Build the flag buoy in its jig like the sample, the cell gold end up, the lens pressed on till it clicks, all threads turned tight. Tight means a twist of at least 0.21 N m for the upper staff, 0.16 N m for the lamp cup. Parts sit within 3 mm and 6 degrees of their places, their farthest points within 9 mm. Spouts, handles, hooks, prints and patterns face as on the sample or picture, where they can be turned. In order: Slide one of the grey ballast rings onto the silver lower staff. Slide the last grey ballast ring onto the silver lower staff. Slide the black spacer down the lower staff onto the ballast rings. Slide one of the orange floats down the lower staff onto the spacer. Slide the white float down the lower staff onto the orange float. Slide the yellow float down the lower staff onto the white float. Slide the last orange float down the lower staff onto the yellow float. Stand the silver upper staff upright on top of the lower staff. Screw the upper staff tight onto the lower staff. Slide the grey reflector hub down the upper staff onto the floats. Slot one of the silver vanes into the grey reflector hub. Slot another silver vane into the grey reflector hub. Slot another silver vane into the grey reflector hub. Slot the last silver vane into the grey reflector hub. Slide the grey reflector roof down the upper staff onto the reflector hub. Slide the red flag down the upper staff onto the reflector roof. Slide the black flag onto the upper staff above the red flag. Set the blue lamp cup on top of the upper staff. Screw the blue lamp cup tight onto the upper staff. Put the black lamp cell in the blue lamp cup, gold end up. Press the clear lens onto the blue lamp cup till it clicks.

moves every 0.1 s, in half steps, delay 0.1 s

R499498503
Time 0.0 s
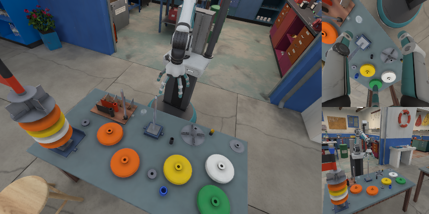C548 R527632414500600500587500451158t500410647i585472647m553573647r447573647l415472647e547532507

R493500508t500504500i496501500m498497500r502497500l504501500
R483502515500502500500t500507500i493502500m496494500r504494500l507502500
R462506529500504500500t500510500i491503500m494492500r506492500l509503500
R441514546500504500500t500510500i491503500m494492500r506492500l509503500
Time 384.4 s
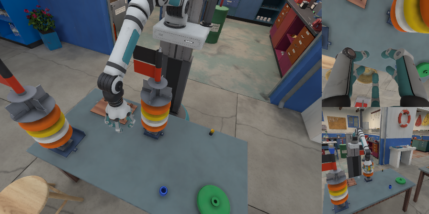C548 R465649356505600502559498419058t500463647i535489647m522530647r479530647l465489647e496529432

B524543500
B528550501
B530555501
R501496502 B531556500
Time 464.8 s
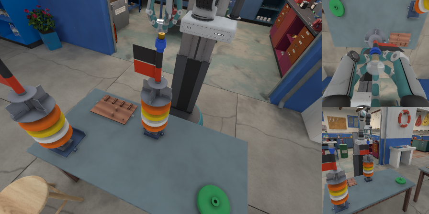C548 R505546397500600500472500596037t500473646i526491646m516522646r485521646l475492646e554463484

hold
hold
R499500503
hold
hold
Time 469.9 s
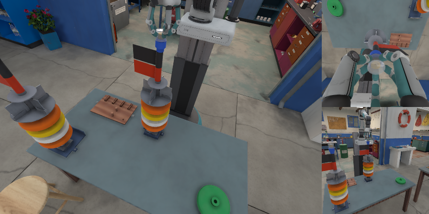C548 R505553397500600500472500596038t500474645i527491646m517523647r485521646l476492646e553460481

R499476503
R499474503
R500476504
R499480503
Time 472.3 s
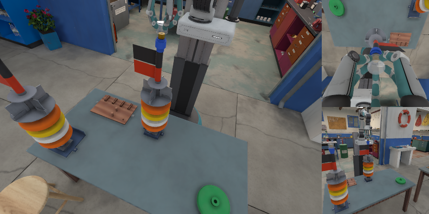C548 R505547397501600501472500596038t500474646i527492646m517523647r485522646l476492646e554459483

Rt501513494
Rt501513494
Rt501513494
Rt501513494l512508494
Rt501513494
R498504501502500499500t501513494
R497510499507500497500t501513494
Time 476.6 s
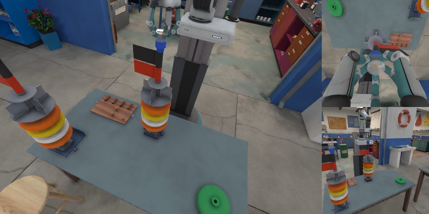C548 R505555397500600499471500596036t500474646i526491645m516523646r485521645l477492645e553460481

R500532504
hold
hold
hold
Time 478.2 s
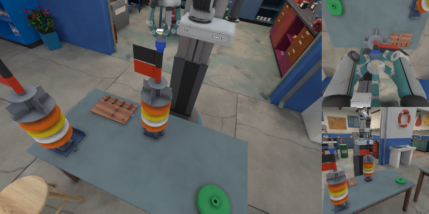C548 R505554397500600500471500596036t500474646i526491645m516523646r485520646l477492645e553460481

hold
hold
hold
hold
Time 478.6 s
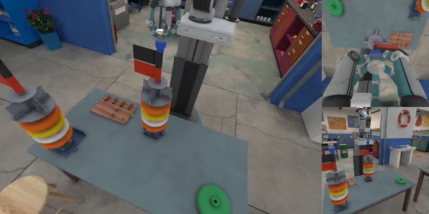C548 R505554397500600500471500596037t500474646i526491645m516523646r485520646l477492645e553460482

Rt500517491i476508487m485478486r515480486l522508487
Rt500505498i493503497m495493497r505494497l507503497
Rt500499500i500500501m500500501r500500501l499500500
R502494504i499500500m499500500r500500499l501500500
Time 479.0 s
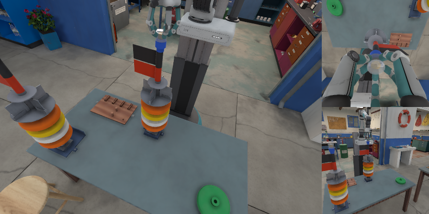C548 R505554397500600500471500596038t500473646i527490646m516523647r484521646l476491646e553460482

R502484504i499500499m500500499r500500499l501500499
R500472504t500501499i499501499r500500499l500500499
R499454503t500499499i501500499m501502499r499502500l498500499
R501444508i500501499m500500499r499501500
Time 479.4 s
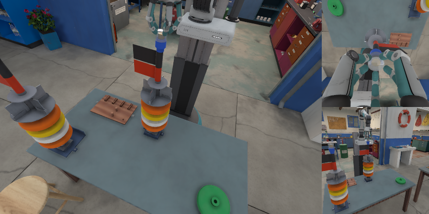C548 R505550397500600500472500596041t500472646i529490646m517524646r484522646l475491645e553459482

R515452531t500495500i504499500m503504500r497505500l494499501
R530468557t500492501i508498500m505506500r495507500l491498501
R539484575t500489501i511497501m507508501r493510501l488497501
R541494578t500488501i512496501m507509501r493510501l487496501
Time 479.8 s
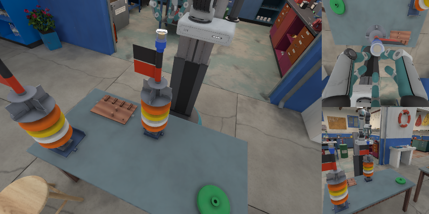C548 R511541407500600500472500596057t500463646i536488646m522530646r479529646l466489646e560457494

R532500567t500489500i511497500m507509500r493510500l488496500
R523500551t500493500i507498500
R516500533i503499500
R508498518m501501500
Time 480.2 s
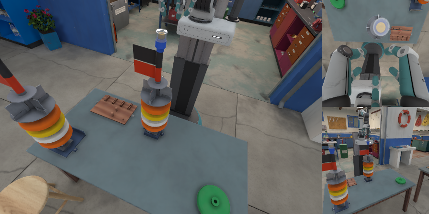C548 R516541417500600500472500596078t500453646i545485647m528538646r472538646l455485646e565456503

R504498509
R500500506
hold
hold
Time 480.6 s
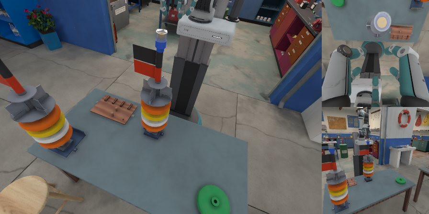C548 R517541419500600500472500596080t500452647i546485647m528539646r472539646l454485646e566456505

hold
hold
hold
hold
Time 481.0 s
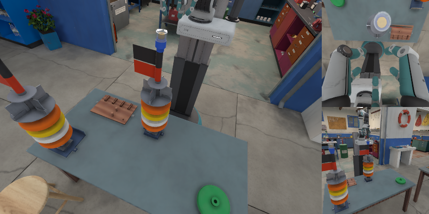C548 R517541419500600500472500596080t500452647i546485647m528539646r472539646l454485646e566456505

hold
hold
hold
hold
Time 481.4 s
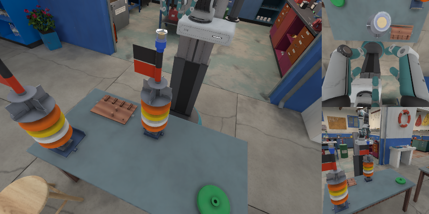C548 R517541419500600500472500596080t500452647i546485647m528539646r472539646l454485646e566456505

done
